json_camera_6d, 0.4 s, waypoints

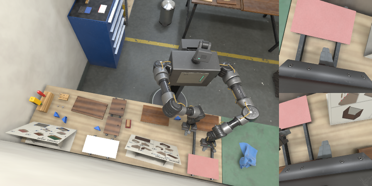R 388 343 1356, -9 74 66, -98 -17 6, 0. L 541 477 1365, -9 75 66, -98 -18 6, 0. Base. Camera 1518, 1 -40 -92
{"right": {"position": [0.388, 0.343, 1.356], "rotation": [-0.161, 0.644, -0.748, -0.983, -0.175, 0.061], "gripper": 0.000}, "left": {"position": [0.541, 0.477, 1.365], "rotation": [-0.164, 0.640, -0.751, -0.982, -0.177, 0.063], "gripper": 0.000}, "base": [0.000, 0.000, 0.000]}

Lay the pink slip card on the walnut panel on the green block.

{"right": {"position": [0.402, 0.459, 1.344], "rotation": [-0.144, 0.553, -0.821, -0.984, -0.171, 0.057], "gripper": 0.000}, "left": {"position": [0.608, 0.554, 1.343], "rotation": [-0.150, 0.559, -0.815, -0.983, -0.173, 0.062], "gripper": 0.000}, "base": [0.000, 0.000, 0.000]}
